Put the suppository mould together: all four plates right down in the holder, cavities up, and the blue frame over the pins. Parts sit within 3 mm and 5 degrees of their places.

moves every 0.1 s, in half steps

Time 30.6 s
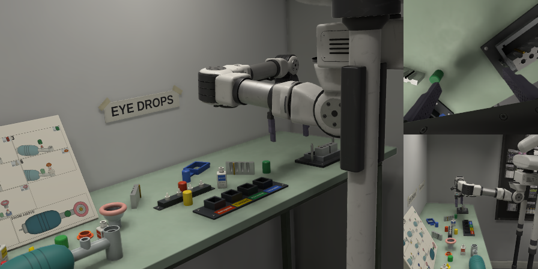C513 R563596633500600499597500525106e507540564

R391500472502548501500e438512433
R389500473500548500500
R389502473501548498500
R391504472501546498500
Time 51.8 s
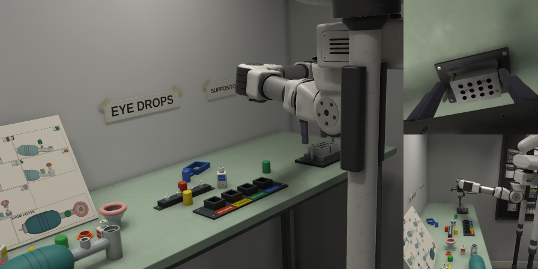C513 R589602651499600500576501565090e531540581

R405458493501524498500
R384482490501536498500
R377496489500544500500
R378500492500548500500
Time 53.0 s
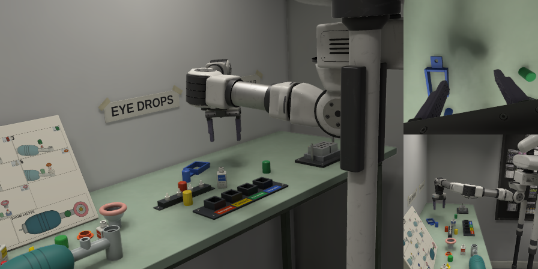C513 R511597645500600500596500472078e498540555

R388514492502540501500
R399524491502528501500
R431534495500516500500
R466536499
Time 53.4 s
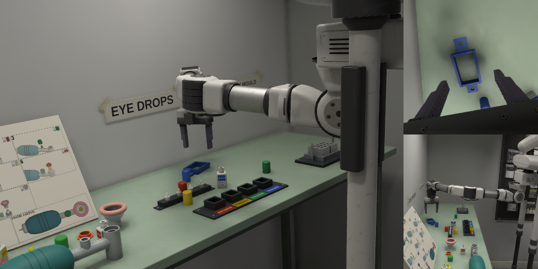C513 R491600643500600500588500452078e496543552

R490526500
hold
hold
R500498500
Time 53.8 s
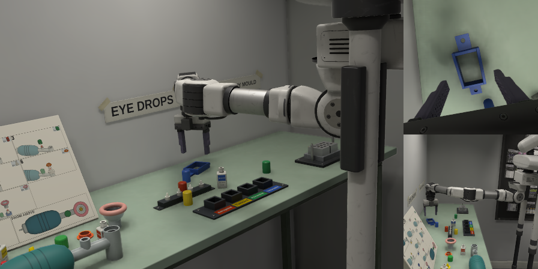C513 R489604643500600500587500451078e496545553

R500502500
R500512500
R500526500
R499534502
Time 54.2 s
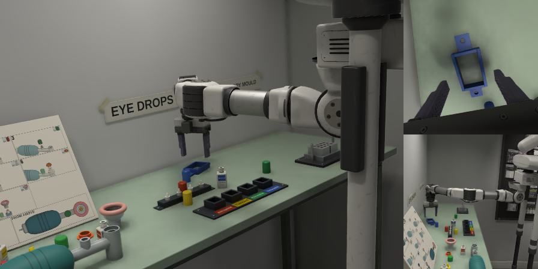C513 R488608643500600500587500451078e496546553

R500534503
R502534501
R500534500500500500487
R500532500
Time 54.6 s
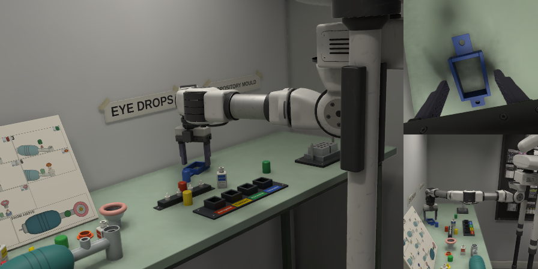C513 R488615644500600500587500451077e497550553

R500526500
R500514500
hold
hold
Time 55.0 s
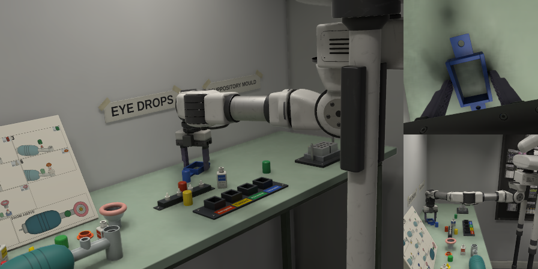C513 R488618644500600500587500451065e497552553

R500500500500500500479
hold
hold
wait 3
R500486500
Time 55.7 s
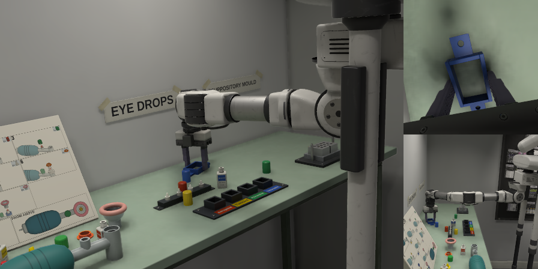C513 R488618644500600500587500451055e497552553

R500468500
R499442502
R503424500
R527418501500502500500
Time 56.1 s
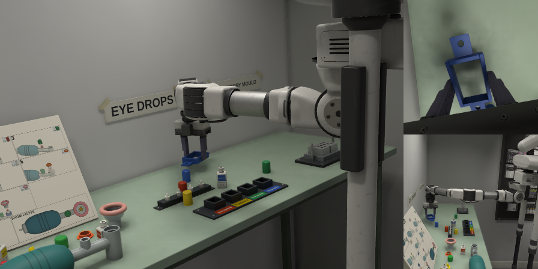C513 R489607644500600500587500451055e497546553

R557422501500504500500
R589448502500508500500
R609478503500512500500
R618494504500512500500e512498517
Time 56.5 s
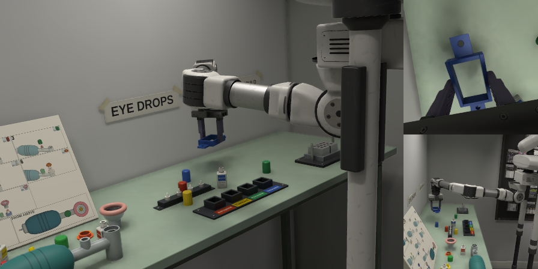C513 R506596644500600500584500446055e497540553

R618498504498512499500e517506523
R617500501498512499500e521502526
R617500501500512500500
R619500503500512500500
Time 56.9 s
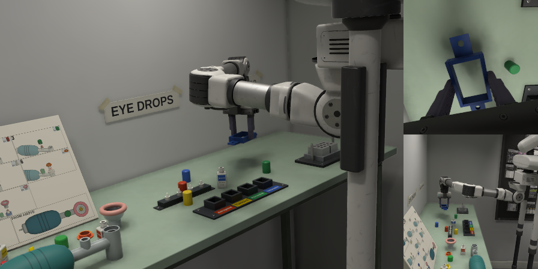C513 R532596645500600500579500439055e502540559

R618500504498512499500
R618500504498512499500
R616500503501512498500
R616498503501512498500
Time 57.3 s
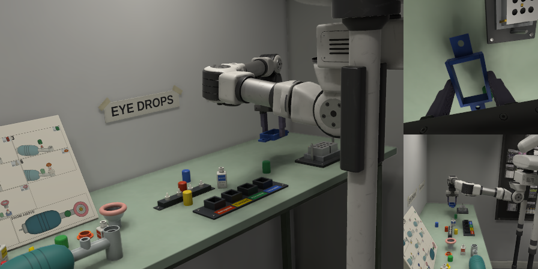C513 R558596645500600500573500432055e511539568

R618498504500512500500
R618500504500512500500
R612504502500510500500
R594508502500506500500
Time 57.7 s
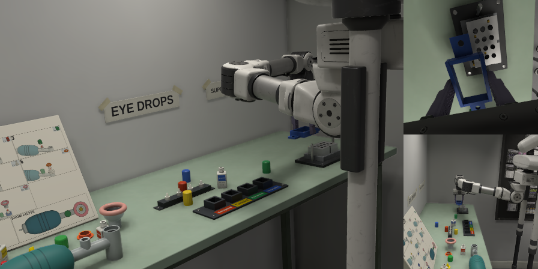C513 R583596646500600500567500426055e524539577

R574514501
R549518502
R527520501
R512512501
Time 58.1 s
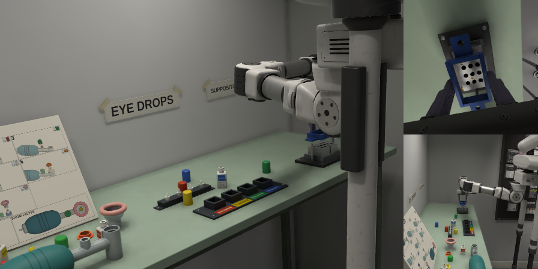C513 R595599646500600500566500425055e531541581

hold
R500500500500502500500
hold
hold
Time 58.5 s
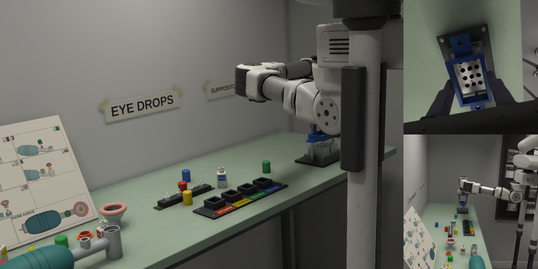C513 R596600646500600500566500425055e532541581

hold
R499504502501500498500
R499508502
R499510502503500500500
R500508500
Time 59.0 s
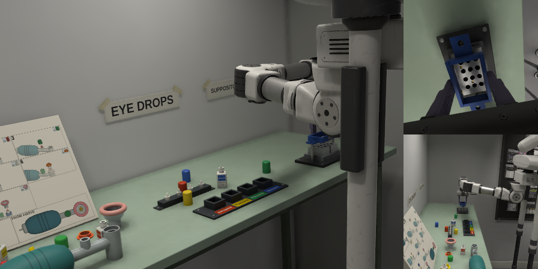C513 R595601647501600501566500425055e531542581

R500508500
R500510500
R500510500
R499510502
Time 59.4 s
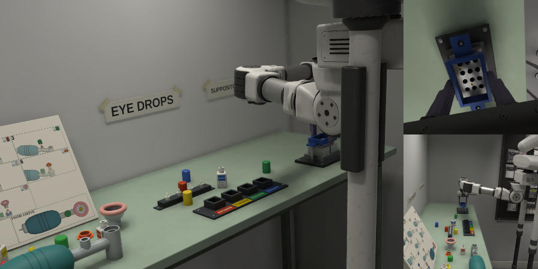C513 R596603647501600501566500425055e531543581

R499510502
R499510502500500500500
R499512502
R499510502
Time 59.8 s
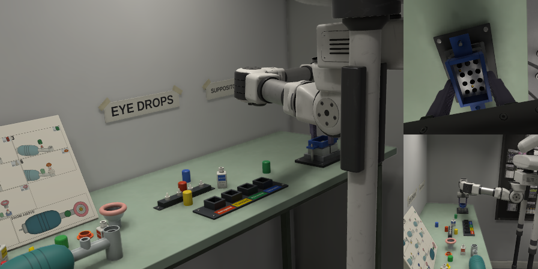C513 R596605647501600501566500425055e531544581

R499506502
hold
hold
R500500500500500500500
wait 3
R500500500500500500521
hold
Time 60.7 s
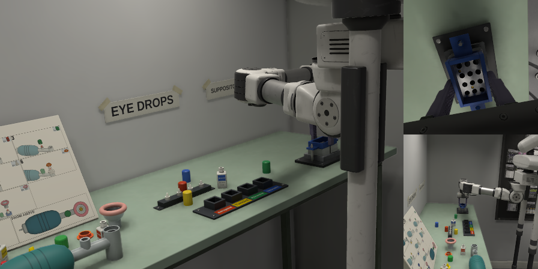C513 R596606647501600500566500425055e531544581

hold
hold
hold
hold
R500494500
